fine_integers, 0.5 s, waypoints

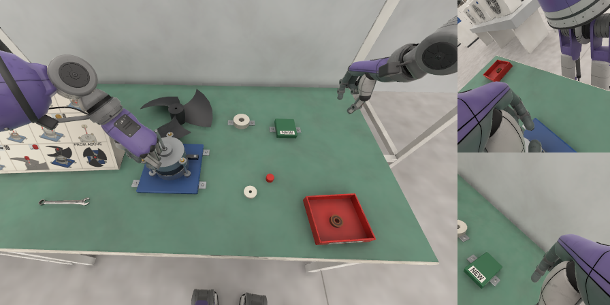R 530 -268 202, 0 0 -100, 97 23 0, 22, tips 15 21 124, 15 73 126, 7 43 74, -10 40 66. L 350 230 127, 0 6 -100, 36 93 6, 7, tips 17 -31 107, 18 -63 108, 6 -43 74, -10 -40 66. Base. Head 4 55. Camera 113 5 538, 57 4 -82, 8 -100 0
53000,-26773,20231,19514,24602,-32,2246,1481,2071,12444,1513,7305,12569,668,4330,7392,-981,3995,6582,34955,22959,12669,-5756,-30779,-934,713,1748,-3079,10655,1800,-6266,10816,588,-4318,7356,-980,-4022,6554,0,0,0,755,9615

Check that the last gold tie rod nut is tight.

53050,-26801,20269,19511,24599,-40,2249,1490,2051,12445,1508,7222,12569,665,4398,7326,-984,3993,6591,33952,20724,12666,6733,-30349,-702,633,1755,-3061,10658,1819,-6253,10810,581,-4335,7385,-963,-4022,6495,-3,-4,0,762,9612
